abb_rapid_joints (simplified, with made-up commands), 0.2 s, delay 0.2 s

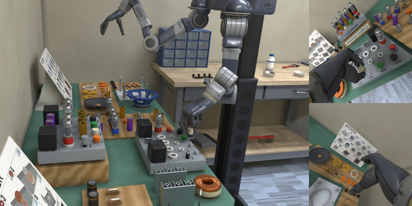R joints 11 63 23 89 -4 -115 -32, 540 -376 375, 0 0 -100, 100 0 0, 96, tips 15 -12 123, 21 106 124, 4 106 125, -13 107 122, -28 104 102. L joints 71 9 -11 104 33 -92 -52, 340 451 115, 0 0 -100, -100 1 0, 16, tips 15 -31 124, 24 -62 125, 6 -62 125, -10 -43 56, -22 -41 51. Torso joints 694. Base. Camera 774 1481 595, -25 -91 -33, -97 25 6
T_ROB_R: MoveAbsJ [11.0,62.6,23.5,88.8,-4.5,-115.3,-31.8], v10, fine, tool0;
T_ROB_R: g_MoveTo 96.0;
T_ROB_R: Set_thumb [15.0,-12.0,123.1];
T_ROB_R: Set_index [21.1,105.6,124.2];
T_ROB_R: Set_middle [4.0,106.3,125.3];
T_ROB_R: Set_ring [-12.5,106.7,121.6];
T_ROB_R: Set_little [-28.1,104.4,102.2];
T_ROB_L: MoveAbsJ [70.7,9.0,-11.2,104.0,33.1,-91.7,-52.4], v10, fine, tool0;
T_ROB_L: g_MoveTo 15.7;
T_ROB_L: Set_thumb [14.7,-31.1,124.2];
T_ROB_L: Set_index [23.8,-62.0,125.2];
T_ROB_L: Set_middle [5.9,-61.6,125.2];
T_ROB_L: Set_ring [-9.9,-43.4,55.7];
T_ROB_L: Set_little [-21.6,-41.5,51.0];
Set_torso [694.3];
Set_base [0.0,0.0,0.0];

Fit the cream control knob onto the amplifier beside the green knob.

T_ROB_R: Set_thumb [14.9,-12.0,123.1];
T_ROB_L: MoveAbsJ [71.1,6.5,-10.3,99.4,32.9,-86.3,-57.1], v100, fine, tool0;
T_ROB_L: g_MoveTo 0.6;
T_ROB_L: Set_thumb [15.5,-43.0,120.3];
T_ROB_L: Set_index [22.6,-56.1,123.3];
T_ROB_L: Set_middle [6.3,-55.9,122.3];
T_ROB_L: Set_ring [-10.0,-43.7,55.5];
T_ROB_L: Set_little [-20.9,-40.6,51.9];
Set_base [0.2,0.1,0.0];
